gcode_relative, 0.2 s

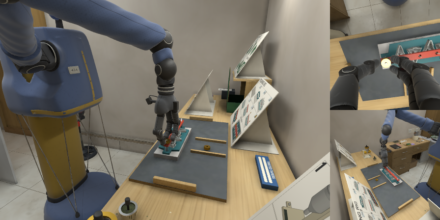R 780 -277 100, -1 0 -100, 22 97 0, 26, tips 0 -25 177, 15 24 178, -15 24 178. Base. Camera 994 -902 428, -31 90 -31, 95 32 -2

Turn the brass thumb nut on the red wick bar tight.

G91 G1 X0.0 Y0.0 Z0.0 A0.0 B0.0 C0.0 S16.5
M100 (thumb) 0.0 3.9 0.0
M100 (index) 0.0 -5.7 0.1
M100 (middle) 0.0 -4.1 0.0
